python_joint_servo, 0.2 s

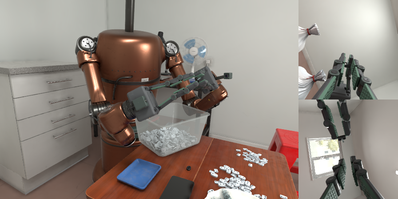R joints 45 -4 5 71 -66 53 157, 763 44 939, 40 78 49, -44 -30 85, 14. L joints 28 21 3 107 -100 34 11, 711 112 938, 75 -64 16, -46 -32 83, 17. Torso joints 205. Camera 1235 -217 1022, -93 28 -25, 28 96 2
right.servo_j([0.785, -0.069, 0.095, 1.234, -1.147, 0.925, 2.735])
right.gripper.move(0.014)
left.servo_j([0.487, 0.369, 0.049, 1.873, -1.752, 0.596, 0.192])
left.gripper.move(0.017)
torso.move(0.205)

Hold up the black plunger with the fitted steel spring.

right.servo_j([0.779, -0.005, 0.073, 1.273, -1.220, 0.906, 2.668])
right.gripper.move(0.042)
left.servo_j([0.479, 0.371, 0.051, 1.836, -1.593, 0.616, -0.055])
left.gripper.move(0.010)
